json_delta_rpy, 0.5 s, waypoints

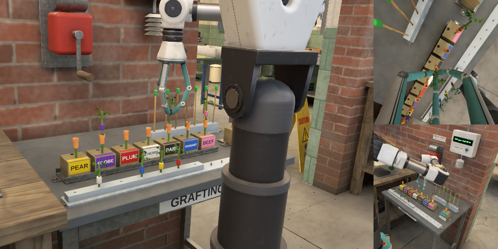R 481 -78 153, 0 0 -100, -99 -12 0, 6, tips 0 -9 198, 9 5 199, -8 4 199. Camera -446 414 401, 83 -49 -27, -50 -86 5

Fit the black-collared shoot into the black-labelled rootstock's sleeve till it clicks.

{"arm": {"position": {"x": -0.6, "y": 0.8, "z": -26.4}, "grip": 0.12, "thumb": {"thumb_x": 0.0, "thumb_y": 18.4, "thumb_z": -7.4}, "index": {"index_x": -26.9, "index_y": -15.1, "index_z": -12.9}, "middle": {"middle_x": 26.0, "middle_y": -14.9, "middle_z": -13.0}}}
